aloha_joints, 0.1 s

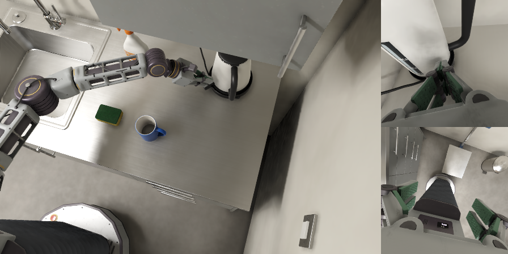R joints 136 24 -91 104 -45 97 -98, 352 23 1322, 0 0 -100, 0 -100 0, 112. L joints -22 79 25 64 93 -42 -15, 536 894 999, 70 24 -68, 36 -93 5, 0. Torso joints 371. Camera 689 384 2035, -14 29 -95, 95 30 -5
[-0.391, 1.372, 0.444, 1.109, 1.619, -0.726, -0.257, 0.00, 2.370, 0.417, -1.580, 1.811, -0.784, 1.688, -1.702, 1.00, 0.371]

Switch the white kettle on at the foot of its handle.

[-0.373, 1.382, 0.400, 1.096, 1.645, -0.705, -0.268, 0.00, 2.370, 0.417, -1.580, 1.813, -0.783, 1.688, -1.701, 1.00, 0.371]
